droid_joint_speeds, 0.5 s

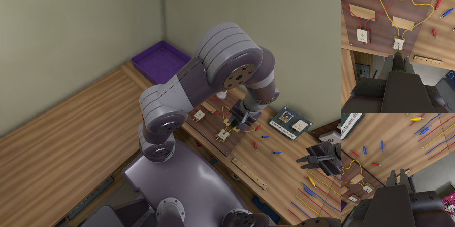R joints 10 13 26 99 0 42 17, 426 -255 172, 0 0 -100, -45 -89 0, 14. L joints -26 11 24 104 0 41 28, 380 34 175, 0 0 -100, 4 -100 0, 31. Torso joints 706. Base. Camera -12 46 749, 34 34 -88, 71 -70 0

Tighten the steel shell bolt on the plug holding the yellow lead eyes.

[0.00, 0.00, 0.00, 0.00, 0.00, 0.00, 0.00, 0.85, -0.01, 0.00, 0.00, -0.01, 0.00, -0.01, 2.19, 0.78, 0.000, 0.000, 0.000, 0.000]
